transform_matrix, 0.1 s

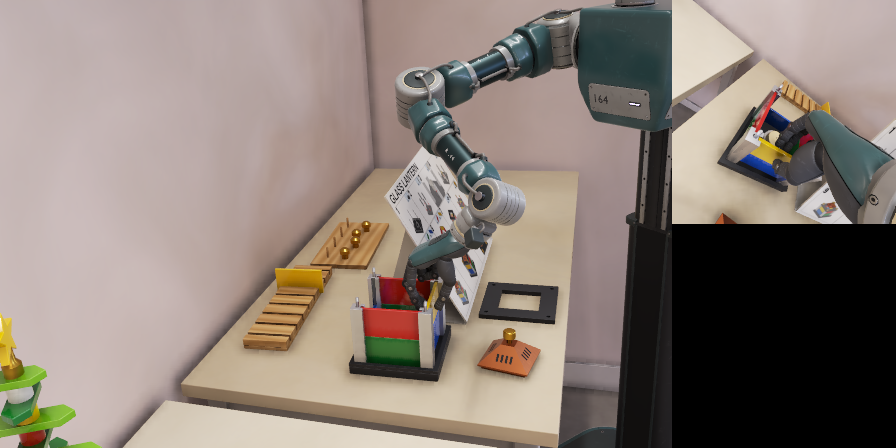R 550 -10 116, 5 -5 -100, 63 -77 7, 17, tips 14 30 124, 23 61 126, 6 61 125, -10 42 58, -22 41 53. Base. Camera 1222 892 714, -45 -81 -36, -85 51 -9
matrix: 0.774 0.631 0.050 0.550 0.633 -0.773 -0.047 -0.010 0.009 0.068 -0.998 0.116; gripper: 0.017; thumb: 0.014 0.030 0.124; index: 0.023 0.061 0.126; middle: 0.006 0.061 0.125; ring: -0.010 0.042 0.058; little: -0.022 0.041 0.053
base: 0.000 0.000 0.000

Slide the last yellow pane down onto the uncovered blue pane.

matrix: 0.774 0.631 0.050 0.550 0.633 -0.773 -0.046 -0.010 0.009 0.067 -0.998 0.117; gripper: 0.022; thumb: 0.015 0.028 0.124; index: 0.023 0.065 0.126; middle: 0.006 0.064 0.125; ring: -0.010 0.041 0.063; little: -0.021 0.040 0.056
